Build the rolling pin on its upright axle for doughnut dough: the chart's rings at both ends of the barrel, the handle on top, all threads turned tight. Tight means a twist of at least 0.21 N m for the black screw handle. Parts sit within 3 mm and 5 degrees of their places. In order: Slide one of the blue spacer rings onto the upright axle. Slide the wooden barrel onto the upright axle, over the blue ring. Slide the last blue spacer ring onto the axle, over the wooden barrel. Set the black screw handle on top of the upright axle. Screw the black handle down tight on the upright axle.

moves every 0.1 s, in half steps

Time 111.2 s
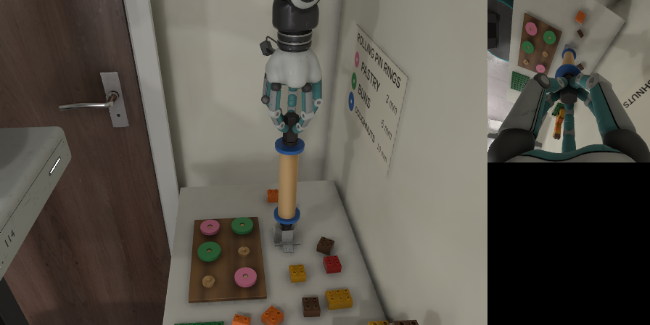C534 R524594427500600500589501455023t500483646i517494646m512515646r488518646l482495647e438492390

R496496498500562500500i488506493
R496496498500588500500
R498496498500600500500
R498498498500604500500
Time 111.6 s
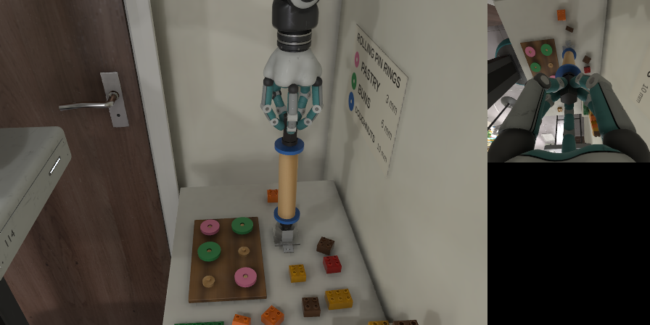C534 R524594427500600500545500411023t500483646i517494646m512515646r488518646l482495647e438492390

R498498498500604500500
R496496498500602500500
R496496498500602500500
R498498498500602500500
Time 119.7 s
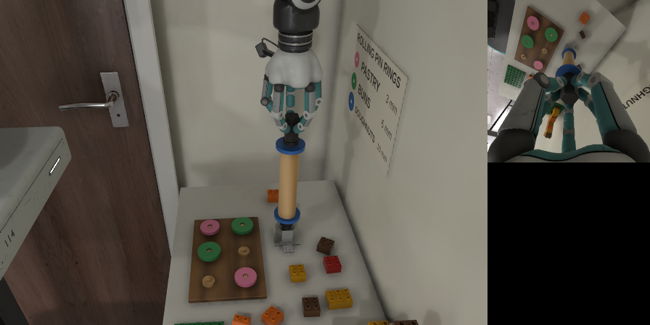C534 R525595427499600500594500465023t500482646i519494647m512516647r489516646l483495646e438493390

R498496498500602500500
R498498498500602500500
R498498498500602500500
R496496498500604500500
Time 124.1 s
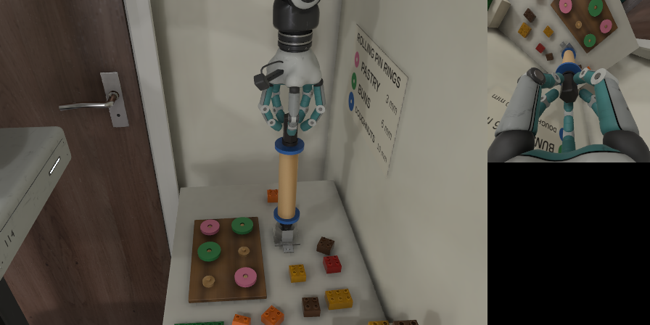C534 R525594427500600500505500600037t500474647i525492646m516522647r484521646l475492646e438493390

R498498498500396500500
R498498498502396500500
R498498498502396500500
R498498498500396498500
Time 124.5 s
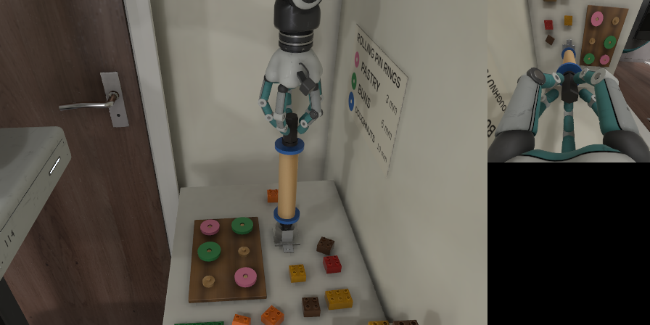C534 R525594427499600501426499567037t500474647i525492646m516522647r484521646l475492646e438493390

R496496498500396498500
R496496498500396498500
R498498498500398500500
R498498498500424500500
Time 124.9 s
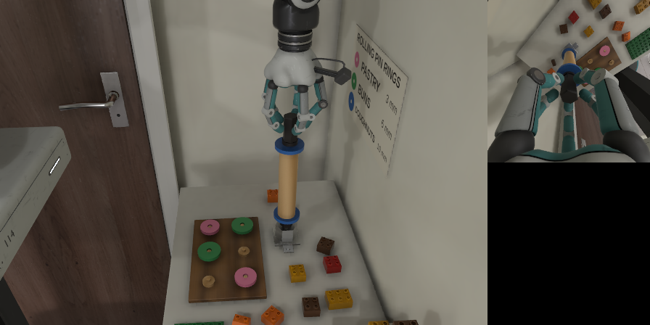C534 R525594427500600500400500494037t500474647i525492646m516522647r484521646l475492646e438493390

R498498498500466500500
hold
hold
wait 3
R498500498
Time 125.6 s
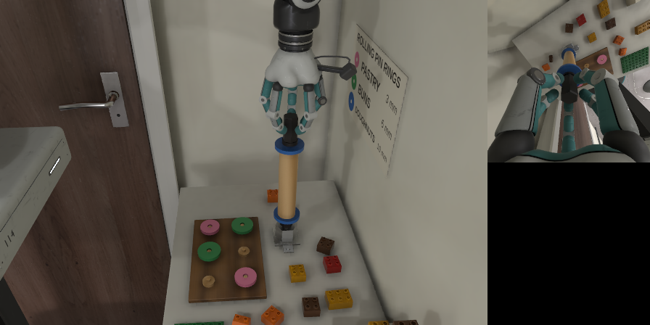C534 R525594427499600500402499480037t500474647i525492646m516522647r484521646l475492646e438493390

hold
hold
Rr500501500
Rt500504500i497501500m498497500r502498500l503501500
R498498498502504500500t500505500i496502500m497496500r503497500l504501500
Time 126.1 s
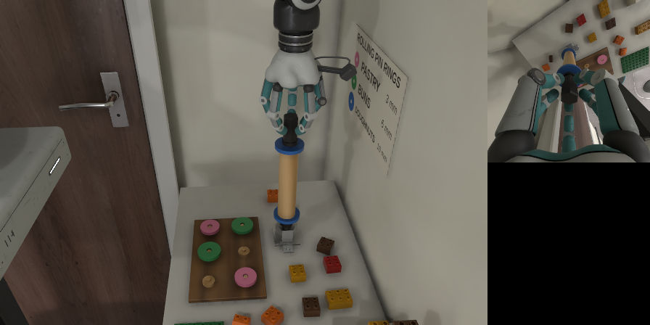C534 R525595427499600500402499480035t500475647i524492646m515521647r485521646l476492647e438493390

Rt500505500i496502500m497496500l504501500
R498498498500512500500t500505500i496502500m497496500r502497500l505501500
R496496498500546500500t500505500i495501500m497496500r502496500l505502500
R496496498500582500500t500505500i495501500m497496500r502496500l505502500
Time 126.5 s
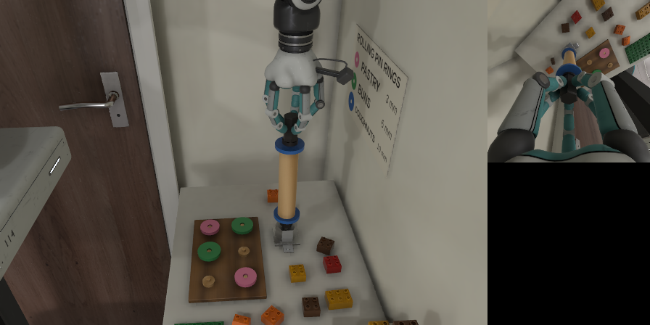C534 R525595427499600501400499497027t500480647i520494647m513517647r487518647l480493647e438493390

R498498498500600500500t500500499i495501500m499500500r499500500l505502500
R498498498498602500500t500502499i498501499m496497498r502498499l503501499
R498500498498602500500t500507496i492503495m493492494r505493495l509502495
R498500500500602500500t500511495i487504492m489487491r509487492l514503491
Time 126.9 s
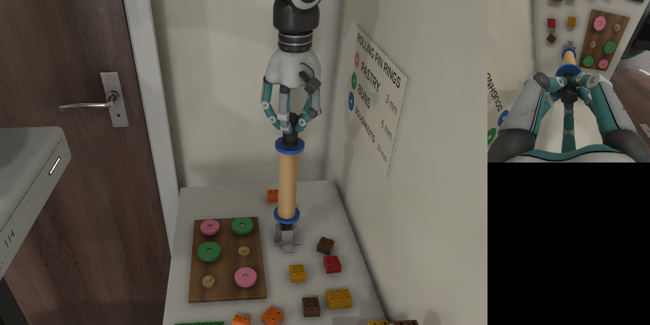C534 R525595427500600500426500567025t500482646i518494647m513516647r487518647l481495647e438493390

R498498500500602500500t500511494i486505491m488486490r510486491l516504490
R498498498500604500500t500510495i487505492m488487491r510487492l515504491
R498496498500604500500
R498496498500602500500r510488493
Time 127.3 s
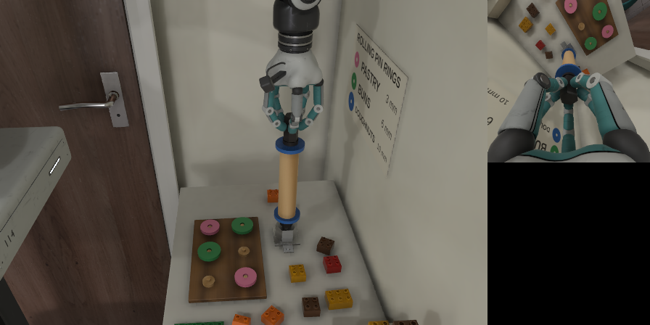C534 R525595427500600500504500600023t500483646i517494646m513515647r488516646l482495646e438493390

R498496498500602500500
R498496498500602500500
R498498498500602500500
R498498498500598500500
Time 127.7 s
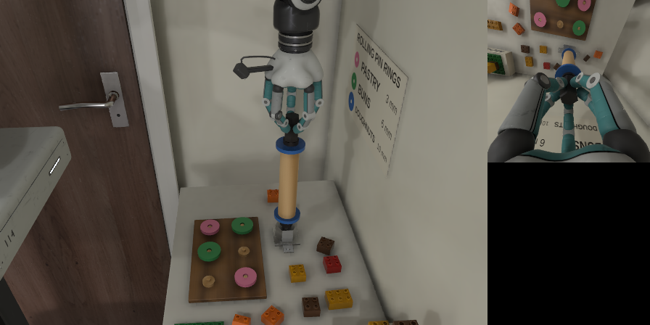C534 R525595427500600500573500569023t500483646i517494646m513515647r488516646l482495646e438493390

R498496498502574500500
R498496498502548500500
R496496498500536500500t500508496i490505494m488490492r508490493l513502493
R496496498500534500500t500507497i492504496m490492494r507492495l511501495
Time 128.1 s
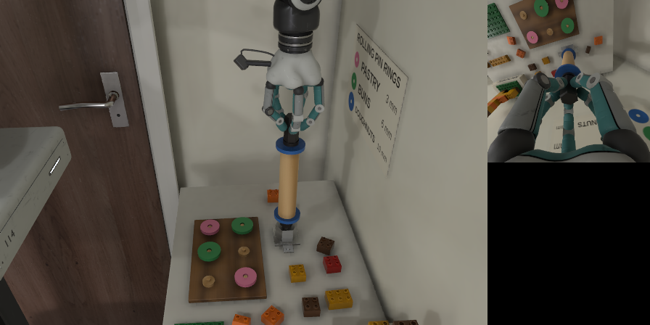C534 R525595427500600500593500537023t500483646i517494646m513515647r488516646l482494646e438493390

R498498498500534500500
R498498498500534500500t500507497m490492494l511502495
R498498498500534500500
R498498498500534500500
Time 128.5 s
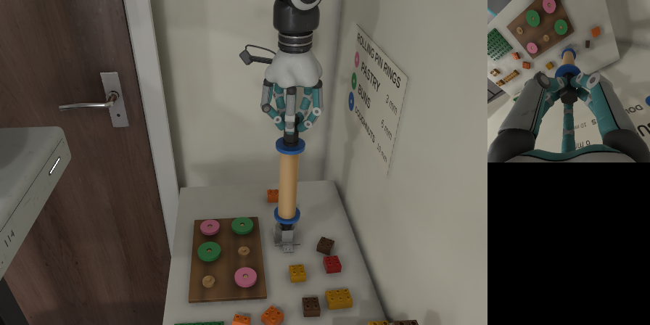C534 R525595427500600500599500515023t500482646i518494646m513516647r487516646l482494647e438493390

R498498498500534500500
R498498498500534500500
R498498498500532500500
R498498498500538500500
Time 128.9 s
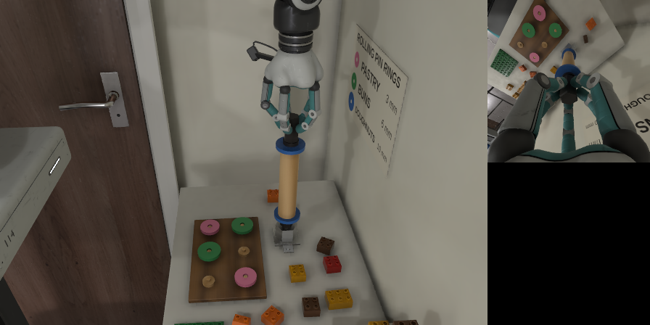C534 R525595427499600500599501489023t500482646i518494646m513516647r487516646l482494647e438493390

R498498498500562500500
R496498498500588500500
R496498498500600498500i491504495m489492494r509492495l512503494
R498498498500602498500t500509496i489505494m488490493r510491494l513503493
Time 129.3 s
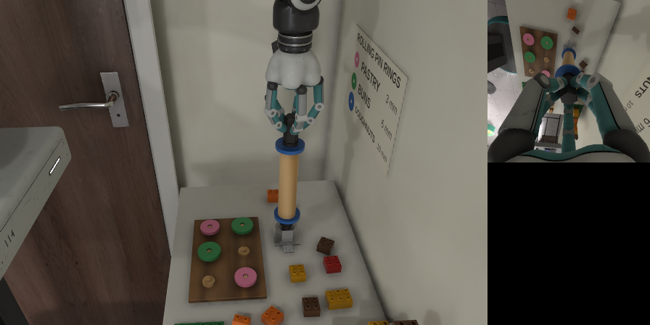C534 R525595427500600500569500428023t500482646i518494646m513516647r488517646l482494647e438493390

R498498498500602500500t500510495i488505493m487489492r511490493l515504492
R498498498500604500500i487506493m487488491r511489492
R498498498500604500500
R498498498500602500500
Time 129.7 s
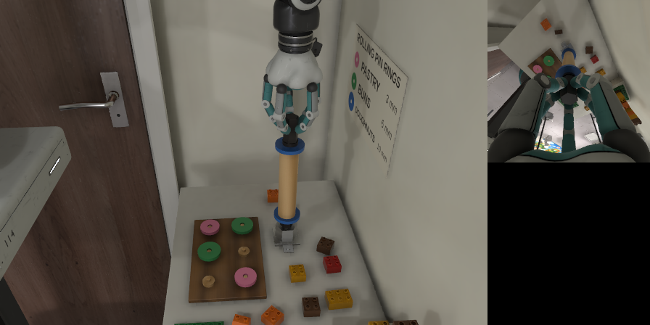C534 R525595427499600500498500400023t500483646i517495646m513516647r488517646l482495646e438493390

R498498498500602500500
R498498498500602500500
R496498498500602500500
R496498498500596500500
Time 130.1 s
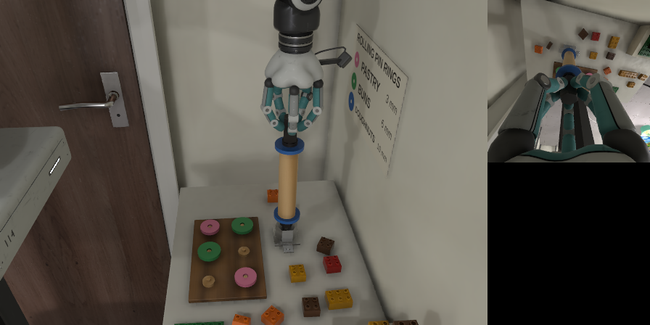C534 R525595427499600500429500430023t500483646i517495646m513516647r488517646l482495646e438493390

R498498498500560500500
hold
hold
R496498498500500498500
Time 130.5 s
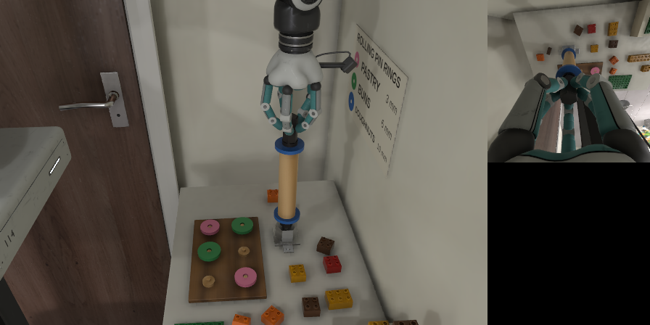C534 R525595427499600500418500443023t500483646i517495646m513516647r488517646l482495646e438493390

hold
hold
Rt500507496i491504495m490491494r509491494l512503494
R498498498500496500500t500502499i497501498m496497498r503497498l504501498
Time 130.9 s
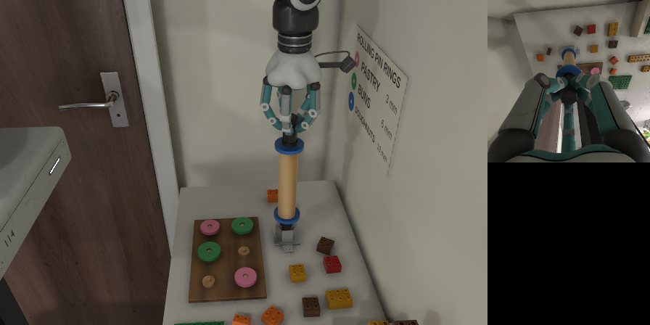C534 R525595427500600500418500443023t500483646i517495646m513516647r488517646l482495646e438493390

R498498498500492500500t500499500i501500500m500501500r500501500l499500500
R498498498500482500500r500501500
R498498498502448500500t500499500i501500500m501501500r500501500l499500500
R498498498502414500500t500499500
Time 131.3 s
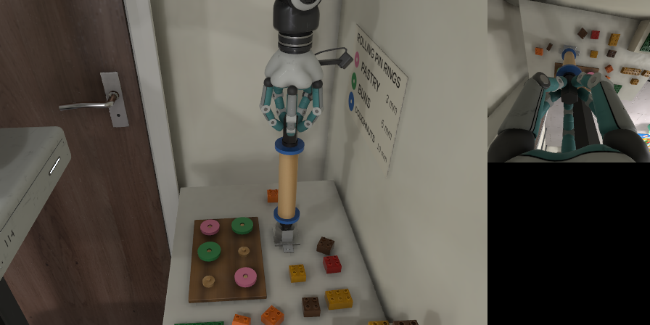C534 R525595427500600500431500428027t500481647i519495647m514518647r486518647l481494647e438493390

R496498498500400500500t500497500i502499500m502502500r499503500l497499500
R496498498500398498500t500492499i506497499m503504499r497506499l493498499
R498498498500398498500i507497499m502504499l493498499
R498496498500398500500t500495500i505498500m501502500r498503500l496499500
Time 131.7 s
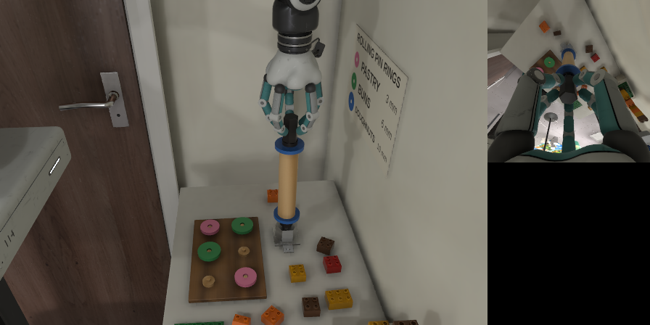C534 R525595427500600500510500401038t500474646i525492646m516521646r484523646l475492646e438493390

R498498498500396500500i502499501r500500501
R498498498500396500500t500500501m499500500r501498501
R496498498500398500500l501500500
R496498500502398500500i499500500
